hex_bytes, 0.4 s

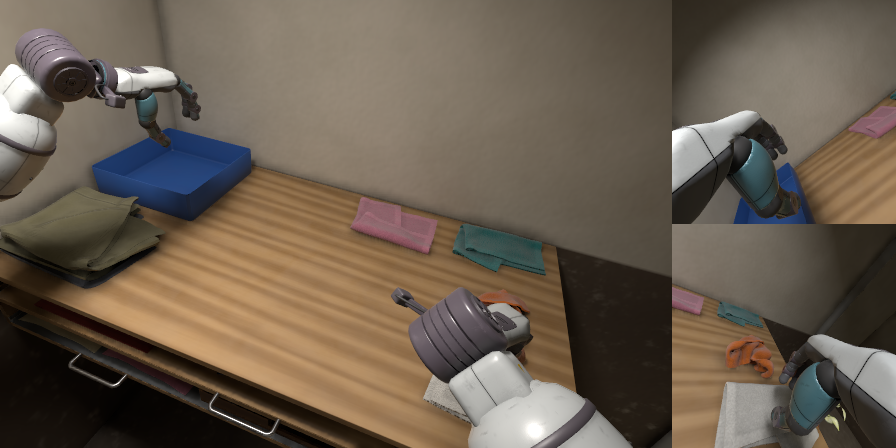R 294 544 399, 19 97 13, 82 -23 52, 40, tips 21 28 153, 30 88 155, 6 88 155. L -308 351 805, 17 91 38, -44 42 -80, 66, tips 21 -15 153, 30 -101 155, 6 -101 154. Base. Camera 683, 5 58 81, 100 -9 0

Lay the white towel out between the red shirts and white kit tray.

4BD809974922754B59A9E800800800800800800800800800800800800800800800728800800800800800800800800800800800800
